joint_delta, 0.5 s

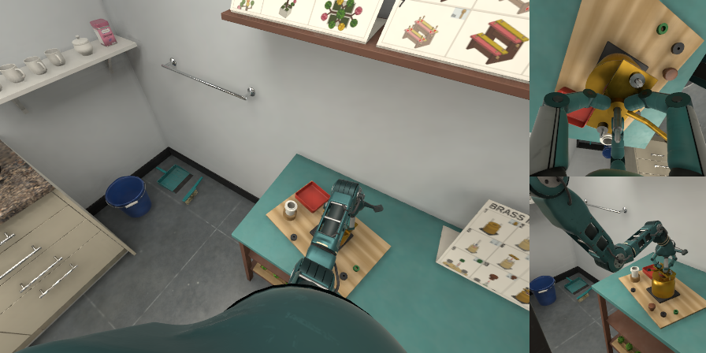R joints 7 26 76 -15 -65 -156, 579 -91 158, -1 0 -100, -87 49 1, 23, tips 0 -20 135, 16 9 134, -17 10 134. Torso joints 829. Base. Camera 101 27 918, 58 22 -78, 35 -93 0

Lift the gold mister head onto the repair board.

R499503550506450485485t500514490i482489486m519489486 B500500500
